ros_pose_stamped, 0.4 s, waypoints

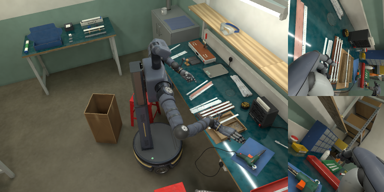R 509 -544 928, 47 -49 -74, 51 -54 67, 96, tips 15 -12 123, 21 104 125, 4 106 125, -13 107 122, -28 104 102. L 367 110 958, 11 -99 8, -79 -3 62, 56, tips 15 2 124, 15 -95 126, 6 -44 74, -10 -40 66, -21 -39 59. Base. Camera -104 -1379 2293, 1 72 -70, 99 -11 -10
right_pose: {position: {x: 0.5089, y: -0.5439, z: 0.9285}, orientation: {x: 0.867, y: 0.344, z: 0.136, w: 0.335}}
right_gripper: {position: 0.0960}
right_thumb: {thumb_x: 0.0155, thumb_y: -0.0120, thumb_z: 0.1227}
right_index: {index_x: 0.0209, index_y: 0.1044, index_z: 0.1246}
right_middle: {middle_x: 0.0038, middle_y: 0.1063, middle_z: 0.1251}
right_ring: {ring_x: -0.0125, ring_y: 0.1068, ring_z: 0.1216}
right_little: {little_x: -0.0280, little_y: 0.1045, little_z: 0.1019}
left_pose: {position: {x: 0.3667, y: 0.1104, z: 0.9585}, orientation: {x: 0.625, y: -0.263, z: 0.356, w: 0.643}}
left_gripper: {position: 0.0561}
left_thumb: {thumb_x: 0.0148, thumb_y: 0.0016, thumb_z: 0.1244}
left_index: {index_x: 0.0151, index_y: -0.0954, index_z: 0.1256}
left_middle: {middle_x: 0.0064, middle_y: -0.0436, middle_z: 0.0741}
left_ring: {ring_x: -0.0101, ring_y: -0.0399, ring_z: 0.0661}
left_little: {little_x: -0.0211, little_y: -0.0393, little_z: 0.0591}
base: {forward: 0.0000, left: 0.0000, turn_left: 0.000}

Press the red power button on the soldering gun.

finished: true
